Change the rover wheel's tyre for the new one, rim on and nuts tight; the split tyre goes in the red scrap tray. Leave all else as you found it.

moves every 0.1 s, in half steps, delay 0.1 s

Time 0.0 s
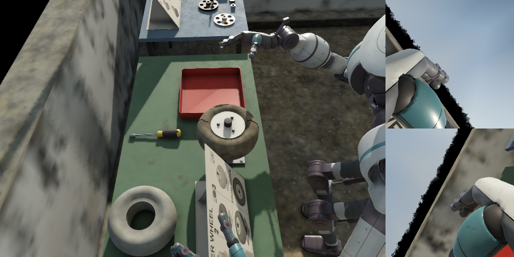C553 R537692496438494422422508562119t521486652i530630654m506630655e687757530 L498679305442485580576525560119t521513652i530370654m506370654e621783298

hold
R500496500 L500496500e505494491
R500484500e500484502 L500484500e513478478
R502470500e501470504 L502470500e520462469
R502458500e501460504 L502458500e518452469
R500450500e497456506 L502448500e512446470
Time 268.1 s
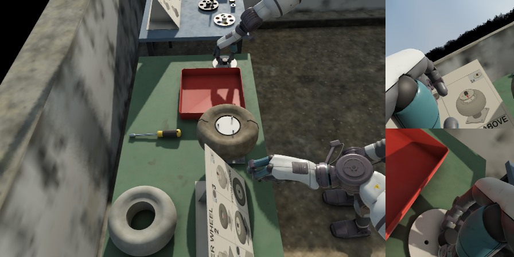C553 R531754555500600500400500501024t521535653i534580655m509579654e655644580 L542698355448584517585553498027t524475634i524409636m509446593e658651249

R500474500t500492500i499509499m500509499 L505510528514484494500t498509515i498489516
R500456498t501489501i499511500m500512500 L505510530512486494500t499511512i499494511
R500442498t501489500i500511500m500511500 L503508528512486494500t502511507i500491506
R500424500t500489500i500510500m500510500 L503508528512486494500t502510503i500490502e460512519
R500410500t500489500i500510500m500510500 L505508530512486494500t503511501i500487501
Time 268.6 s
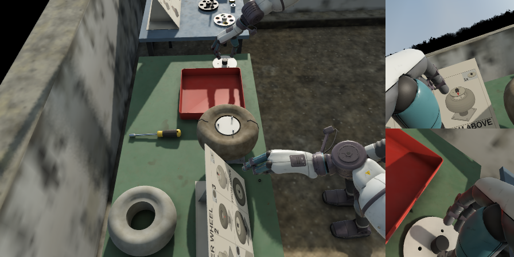C553 R531743555500600500400500501049t521524653i534593655m509593654e659642582 L543701362451585521587546516053t522492653i522393654m509446593e649656253

R500394500t500489500i500511500m500511500e528474509 L505508530512484494500t502512500i500488500
R500384498t500489500i500511500m500511500e526474507 L505510530512484494500t498512500i500489499
R496382486498498498500t500489500i500511500m500511500e512474504 L505510528512486494500t497511499i500491498
R489392468494494496500i500507500 L503510526512486494500
R480418436490486494500 L503510528512486494500
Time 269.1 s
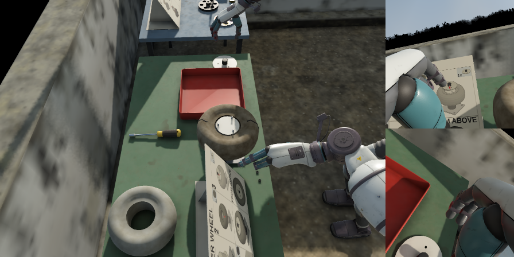C553 R531713553500600499400500500082t521507653i534610655m509609654e666636584 L545703371453585525586538533079t522510653i521374654m509446593e639660258

R472450411486480492500 L503510528512484494500i500499500
R463478395484476492500e435484478 L503512528512484494500
R463496389484476492500e425484472 L503512530512486494500
R463502387484476492500 L503510530512486494500
R465504387482476492500 L505510528512486494500
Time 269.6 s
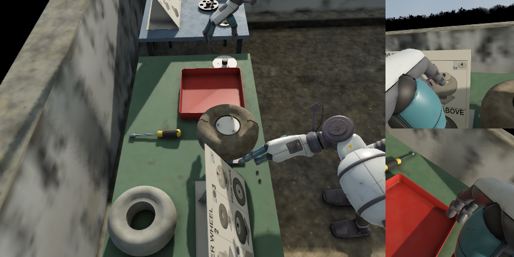C553 R523704526508599487402505480086t521505653i534611655m509612654e653631579 L546706378454584529583528549082t522511653i521372653m509446593e630667265

R465504387482476492500 L505508528512486494500e467516529
R465506389482476492500e425508458 L505510528512486492500
R463506387482476492500e423510452 L505510528512486492500
R463506387482478492500e423520448 L505510528512486494500
R463506387482478492500e425530444 L503510528512486494500
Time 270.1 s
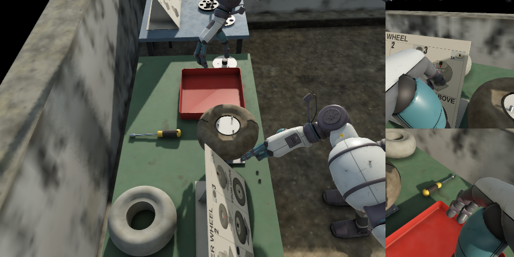C553 R514705494520594474410507457086t521505653i534611655m509612654e631633568 L547708386456583533577516562082t522511653i521373653m509446593e621672273

R465504387482476494500e423534438 L503510528512486494500
R465506387482476494500e422534430 L505510530512484494500
R465506391484478494500e426534426 L505510528512486494500
R468504399484480494500e430534424 L505506526510488494500
R472506407486482494500e436534424 L505508522508488494500
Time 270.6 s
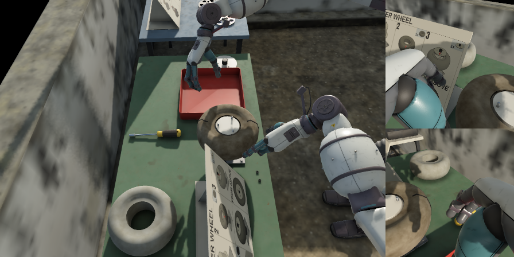C553 R505706463533588465422504437086t521505653i534611655m509612654e609642549 L548711394456582537568504573082t522511653i521373653m509446593e615678282

R474504419488484494500e448530427 L502504514
R478506430488486496500e454528433 L500502504502498500500
R485514442490488496500
R487518454494492498500 L502500500
R491522474496496500500
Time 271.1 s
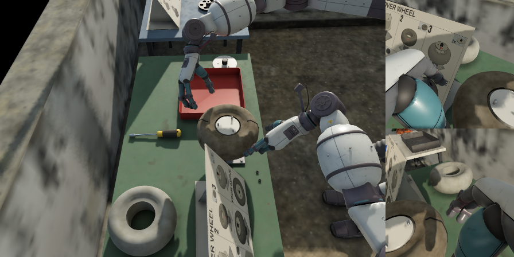C553 R499708443543582462432501426086t521505653i534611655m509612654e596650530 L549712396456581538564500577082t522511653i521373653m509446593e612681286

R496522490498498500500
R500516498
hold
hold
hold
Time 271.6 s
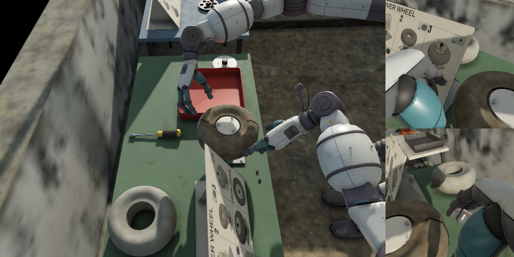C553 R498712441543581461434500425086t521505653i534611655m509612654e593654526 L549712397456581538565500576082t522511653i521373653m509446593e612681286

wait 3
Rt500498500i499503500m500495499
Rt500493501i495508501m498475491
Rt500487500i492510500m498454470
Rt500485499i492514498m500452453
Rt500489498i492510497m502469451
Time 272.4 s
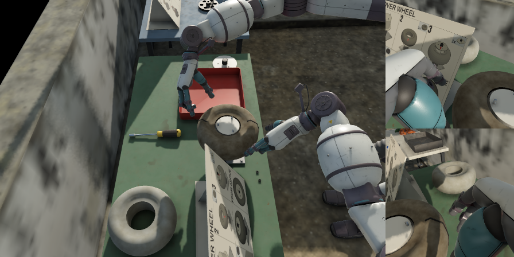C553 R498712441543581461433500425083t521495654i527621655m506575635e593654526 L549712396456581538565500576082t522511653i521373653m509446593e612681286

Rm502488473
Rm500497490
Rm500499495
Rm500500495
hold
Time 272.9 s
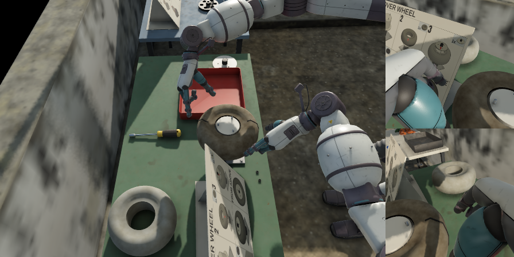C553 R498712441543582461433500425085t521487652i521629652m508554596e593654526 L549712396456581538565500576082t522511653i521373653m509446593e612681286

hold
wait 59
R502518498t500505501i500495502 L496518502
R504538496t500502501i500498501 L494538506
R506556494e500522494 L492556508
R508560492e500524494 L488560510
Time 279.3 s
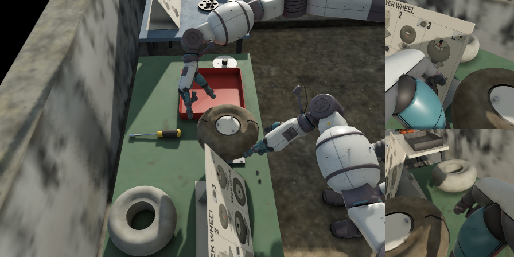C553 R499716440543582461434500425081t521490653i521627654m508555593e594656525 L548716397456581538565500576082t522511653i521373653m509446593e613683286

R516552488e502524500 L482552512
R522536483 L480536516
R524516479500500500500 L478516521
R524504481 L478502521
R516492488t501500500 L482490512
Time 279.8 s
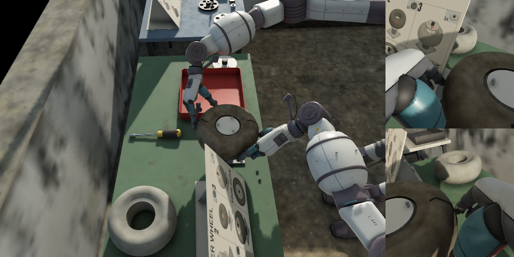C553 R503727437543581461434500425082t521488652i520628653m508555593e595661526 L544727401456581538565500576084t518513652i521372653m509446593e612689291

R512486490i503497502 L488486508t507497502i502502501e486490508
R508488490t505501501i505495503 L492486506t510495503
Rt506502501i506494503 Lt513494503i505504502
R508496492t507503501i507493503 Lt514493503
Rt508504502i508493504 Lt515492504i505505503
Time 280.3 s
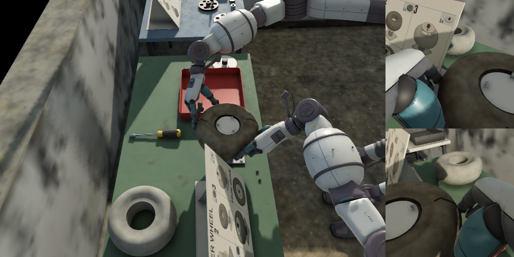C553 R504725436543582461433500426086t517486651i517631652m508555593e595660528 L542726402456582537565500576087t514515650i519370652m509446593e610688292

Rt509505502i508492504 Lt516491504i505506503
Ri508492504 Lt517490504i506507503
R510496490t509506502i508491504 L492490506t513492503i504505502
R510480490t509506502i508490504 L490476508t507489504i502509503m500500498
R512462490t509507502i508489504e500478506 L490456508t506483505i502515504m500501496
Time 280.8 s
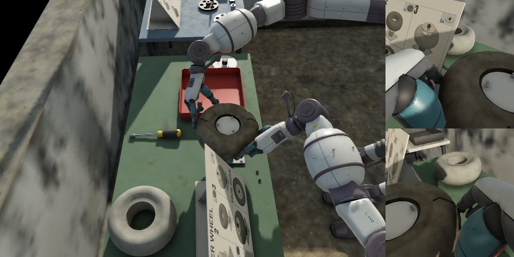C553 R504725436542582461432500426086t519486651i520631652m508555593e595659528 L543726402456582537565500576087t516516651i520370652m509446593e610688292

R514440488e500466508 L490434508t507485505i503513504
R514424488t509508503i507488505e498460508 L490418508t509489504i504510503m500500496
R514420488i507487505e500460508 L490412508t509491504i504507503m500500496
R512420490t509509503i507486505e502462508 L490414510t510493503i504505502m500500496
R512416510500498498500i507486505e510460520 L485410524500504500500t511494503i504504502m500500496
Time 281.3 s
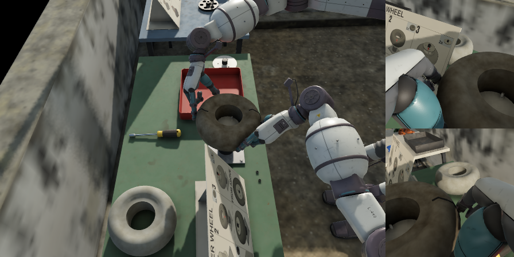C553 R504709436542582461432500427086t520486652i521630652m508555593e596650531 L542709402456582537564500576087t510515650i517370652m509446587e607681293

R513420536500504498500t504509503i503490504m500500499e521460536 L479416545500510500500i504506503m500499498
R510444572498510500500t501508502i501493502m500500497e535470553 L470440575500516500500t511488505i504509503
R510478600500514500500m500500496e546486563 L464472597500522500500t511488505i504508503m500499498
R509498616500518498500t503507502m500500496e556496569 L459492607500526500500t511492504i504507503m500499497
R507498616500520500500i504494503m500500497e558496567 L457494607500526500500t511493503i504505502m500500498
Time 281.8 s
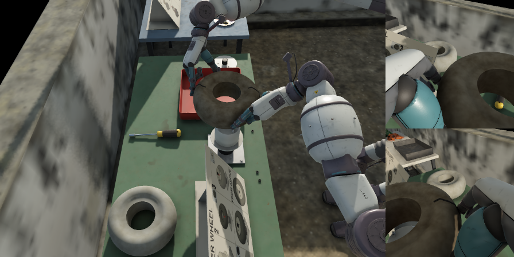C553 R504693452537583458425500434086t517485651i517629652m508555590e604641543 L538694416461583541572500569087t510516650i517370652m509445583e597674302

R509500614500518500500t505507503m500500497e555498559 L458494605500524502500t511495503i504504502m500500501
R511496612500518500500m500500497e553498553 L461492605502524502500t511490504i504508503m500501503
R511496610500518500500m500500496e553496549 L461494607502526500500t510484506i504512504m500500501
R509500610500518502500t505506502i504495502e551498545 L461498609502526500500t510487505i504508503m500500498
R509510608502518502500t505507503i504494503e551504541 L461504611502526500500t510490504i504505502
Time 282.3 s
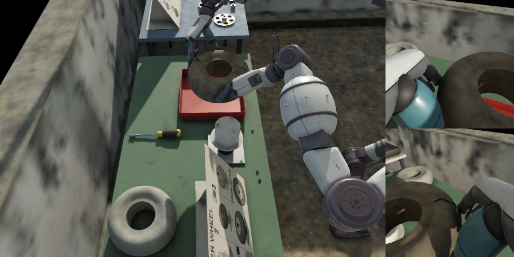C553 R504693486526583451412500453086t516485651i517629652m509555585e620640559 L528693443472584547586500552088t511517649i517372653m509445583e587672320

R508522604502518500500m500500501e549506535 L461516609502526500500t510489505i504506503m500499497
R510544592500518500500e541516529 L464540597502524500500
R510568576500516502500e535526523 L468564585502522500500t510490504i504505502
R509592552500514502500m500500498e524534515 L473588563502518500500t510490504i504507503
R509604528500510502500t505503502i504493503e516540508 L481602542502516500500t510485505i504513504m500501501
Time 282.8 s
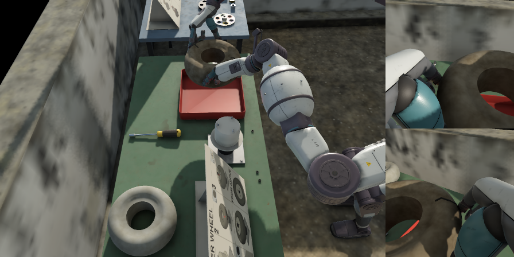C553 R504702516515584448404500472086t516487652i517632651m508555585e632643569 L519703468483585550595500532088t511516650i518370652m509444580e582674338

R510612508502506502500i504494503m500500499e504544500 L489610522502512500500t510486505i504513504
R510610496500504502500t505502501i504495502m500500502e502544496 L494606512504508502500t510490504i504510503m500500499
R508600490500502502500t505506502i504492503 L498594508504506502500t510492504i504506503
R508588490500502500500 L498584506502506500500t510494503i504505502m500499500e516540506
R506570490m500500499 L496564508t510494503i504504502m500500503e510526508
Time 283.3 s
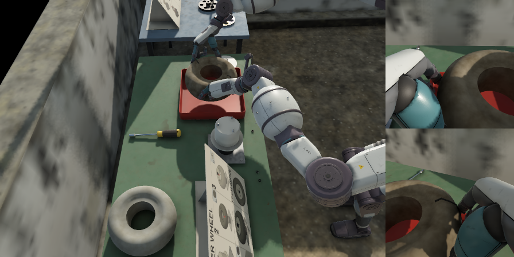C553 R506731521510585448402500481086t517486651i517630652m508555585e634654569 L516732473488585551597500522088t512516650i518371652m509445579e587688341

R508558488500500500500t504506503i504497502m500500498 L498552506502502500500t509495503i503503502m500501505e508522508
R506540486t504504502i504498501 L500536506502502500500t510495503m500501505e508518508
R506526486i504499501m500500501 L500522506i503502501m500501505e506512508
R504512488t504502501m500500502 L500508508t510492504i503506503
R504506488i504499501m500500504 Lt509486505i503511504m500500501
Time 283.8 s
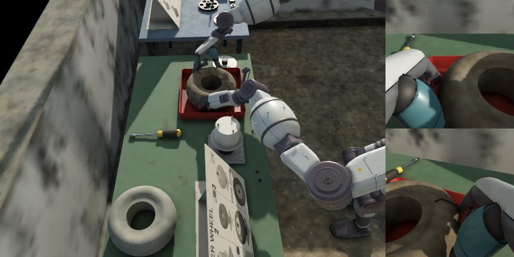C553 R506745522509585448401501484086t517486651i517629652m509555584e633660567 L515745472490585552598500520088t513517650i519371652m509445585e589693342

Lt508482506i503514504m500500497
Rt504502501m500500503 L500502510t508481506i503516505m500500496
R502504490t503501501i503499501 L500502508t508483505i503515504
R498504504t501501500i501500500m500500499 L504502494t508487505i503511504m500500501
R496504518t499500500i500501500 L506502480t508494503i502504502m500500506
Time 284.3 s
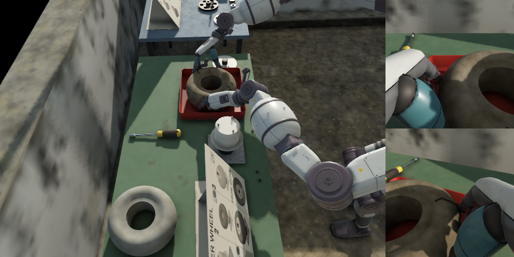C553 R507745522509585448401500484086t517486651i517630652m508555588e633660567 L515746472490585552598499520086t513515651i519371653m509446583e589693341

R495498524t499500500 L505494478t506503500i501496499m500500509
R495488522500500502500t500498500 L504486480i500492498
R498472514t502498500i502500500m500500503 L502474486t501505498m500500504e496482482
R500460506t503500500i503499501m500500505 L502460494t501502499e490474490
R500442502t503501501i503499501 L500440498e488470492
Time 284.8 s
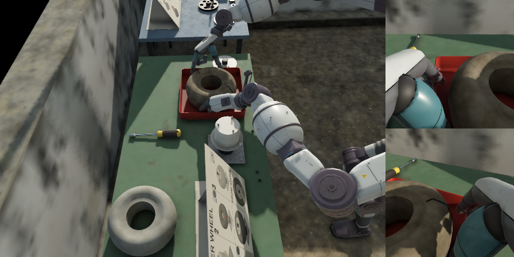C553 R506743526509585448401500483087t518485651i518631652m509555587e633661567 L516743467490585552598500520083t521513652i521372653m509446592e590692336

R500430502m500500503 L500428498t500501500e486466492
R500414502m500500502 L500414498e484458492
R500400502i501500500 L500400498e482450492
R500384502i501500500 L500386496e480442492
R498376498e510448510 L500376492500502500500e480436488
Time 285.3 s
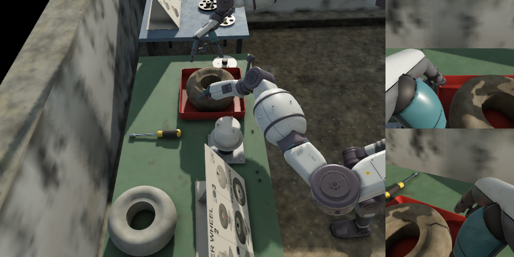C553 R505725527509585448401500483086t521486652i521630653m508555592e636651571 L516725467489585552598500520085t521514652i521372653m509446593e586682334

R496372486498500498500e506448506 L495370478e485434478
R495376470496502498500e502452502 L491374460502504500500e493436464
R493388444494504498500e496456498 L482390432504506500500e507446438
R490408418494504498500e490462492 L476408407506506500500e520458418
R486434396492506498500e482472486 L469434385510508500500e536474399
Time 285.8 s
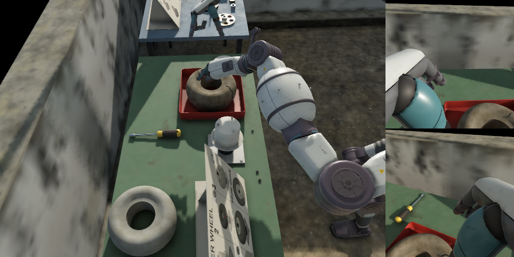C553 R504689521508583445401500485084t521486652i522627654m508555593e638637572 L515689458490584554598500518084t521514652i521372653m509446593e584665325

R483458384490508498500e476478483 L465460371510508500500e549488389
R483482380490508498500e472484481 L463482363510508502500e557498393
R483490378490508500500e467484477 L463492363512510502500e562502399
R485496378488510500500e463482473 L463496363512510500500e564502406
R485494378488510500500e461480469 L465498365512510500500e560500421
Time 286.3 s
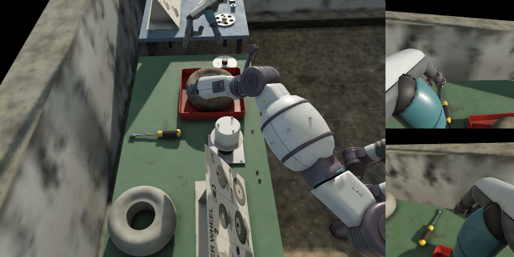C553 R500678493506579439400500491084t521486652i522627654m508555593e630631567 L507678427493579561599500511084t521514652i521372653m509446593e597661297

R487496384490508500500e459478465 L467494373510508502500e554500435
R489498392490508500500e459476463 L469500381510508500500e547500447
R490498404492508500500e463474465 L472498397508506500500e539500459
R490498418494506500500e465474465 L474498411508506500500e529502471
R492496434494504500500e471476469 L480498428506504500500
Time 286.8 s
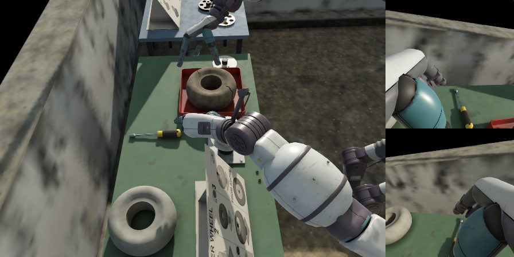C553 R497677461501573432400500499084t521486652i522627654m508555593e619624558 L497677393498573568600500502084t521514652i521372653m509446593e610661280

R495500446494504500500 L485500440504502500500
R495498458496504502500 L487498456504502500500
R497500472 L491500470502502500500
R498498486498502500500 L496500486
L498500496500500500500
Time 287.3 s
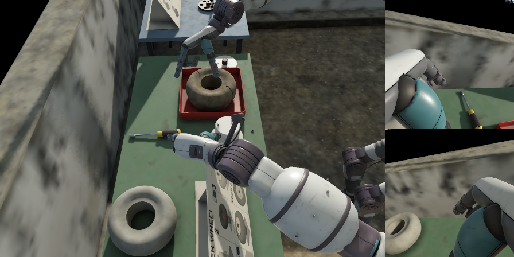C553 R495676444497570429400500503084t521486652i522627654m508555593e613619551 L492676376501570572600500499084t521514652i521372653m509446593e614662276

hold
hold
hold
hold
hold
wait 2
